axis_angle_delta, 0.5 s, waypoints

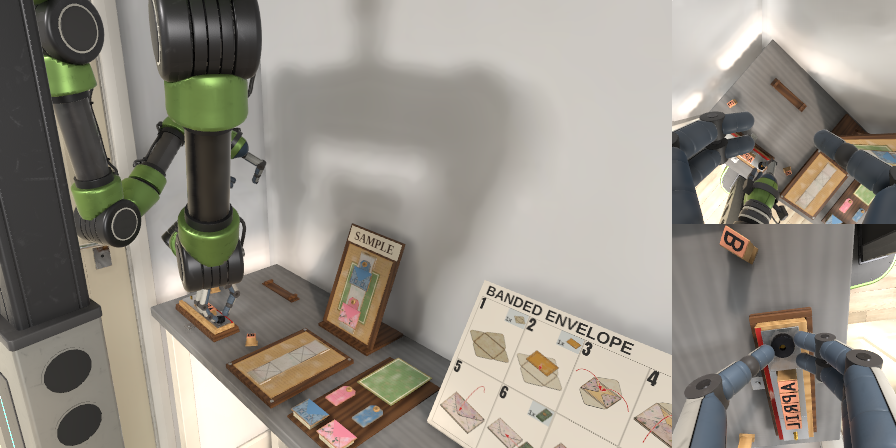R 337 179 53, -2 -1 -100, -99 16 1, 19, tips 0 -18 145, 12 18 146, -12 18 146. L 508 264 335, 34 4 -94, 47 -87 14, 51, tips 0 34 131, 12 -33 133, -12 -33 133. Base. Camera -319 -789 727, 70 62 -36, 66 -75 0

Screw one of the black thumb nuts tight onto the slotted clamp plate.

right position: 0.1 0.0 -0.2; rotation: 0.04 -0.02 1.00 20.6; gripper: 0.0; thumb: 0.0 0.7 0.0; index: 0.0 -0.8 0.0; middle: 0.0 -0.9 0.0
left position: 0.0 0.0 0.0; rotation: 0.97 -0.13 0.18 0.1; gripper: 5.0; thumb: 0.0 0.0 0.0; index: 0.0 0.0 0.0; middle: 0.0 0.0 0.0
base: 0.0 0.0 0.0
